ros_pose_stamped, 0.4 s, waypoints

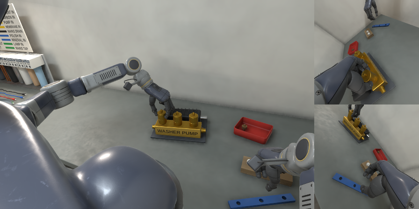R 448 -338 96, 0 0 -100, 84 54 0, 27, tips 15 26 124, 24 68 126, 6 68 125, -10 40 67, -21 39 60. L 597 92 108, 0 0 -100, -18 98 0, 31, tips 15 -24 124, 24 -71 125, 6 -70 125, -10 -42 56, -22 -42 51. Base. Camera -1 -333 594, 69 51 -51, 54 -84 -11
right_pose: {position: {x: 0.4476, y: -0.3385, z: 0.0963}, orientation: {x: 0.479, y: 0.878, z: 0.000, w: 0.000}}
right_gripper: {position: 0.0269}
right_thumb: {thumb_x: 0.0151, thumb_y: 0.0260, thumb_z: 0.1243}
right_index: {index_x: 0.0235, index_y: 0.0680, index_z: 0.1257}
right_middle: {middle_x: 0.0062, middle_y: 0.0679, middle_z: 0.1253}
right_ring: {ring_x: -0.0097, ring_y: 0.0403, ring_z: 0.0665}
right_little: {little_x: -0.0213, little_y: 0.0390, little_z: 0.0596}
left_pose: {position: {x: 0.5973, y: 0.0923, z: 0.1075}, orientation: {x: 0.093, y: -0.996, z: 0.001, w: 0.001}}
left_gripper: {position: 0.0312}
left_thumb: {thumb_x: 0.0147, thumb_y: -0.0242, thumb_z: 0.1241}
left_index: {index_x: 0.0240, index_y: -0.0706, index_z: 0.1255}
left_middle: {middle_x: 0.0056, middle_y: -0.0701, middle_z: 0.1251}
left_ring: {ring_x: -0.0100, ring_y: -0.0424, ring_z: 0.0561}
left_little: {little_x: -0.0216, little_y: -0.0417, little_z: 0.0509}
base: {forward: 0.0000, left: 0.0000, turn_left: 0.000}

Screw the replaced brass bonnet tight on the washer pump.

right_pose: {position: {x: 0.4469, y: -0.3395, z: 0.0959}, orientation: {x: 0.479, y: 0.878, z: 0.000, w: 0.000}}
right_gripper: {position: 0.0264}
right_thumb: {thumb_x: 0.0148, thumb_y: 0.0262, thumb_z: 0.1247}
right_index: {index_x: 0.0235, index_y: 0.0689, index_z: 0.1258}
right_middle: {middle_x: 0.0061, middle_y: 0.0679, middle_z: 0.1255}
right_ring: {ring_x: -0.0098, ring_y: 0.0403, ring_z: 0.0668}
right_little: {little_x: -0.0215, little_y: 0.0389, little_z: 0.0591}
left_pose: {position: {x: 0.5953, y: 0.0903, z: 0.1082}, orientation: {x: 0.017, y: -1.000, z: -0.001, w: -0.002}}
left_gripper: {position: 0.0348}
left_thumb: {thumb_x: 0.0147, thumb_y: -0.0216, thumb_z: 0.1240}
left_index: {index_x: 0.0238, index_y: -0.0727, index_z: 0.1254}
left_middle: {middle_x: 0.0055, middle_y: -0.0724, middle_z: 0.1250}
left_ring: {ring_x: -0.0102, ring_y: -0.0417, ring_z: 0.0568}
left_little: {little_x: -0.0213, little_y: -0.0417, little_z: 0.0508}
base: {forward: -0.0001, left: 0.0000, turn_left: 0.000}
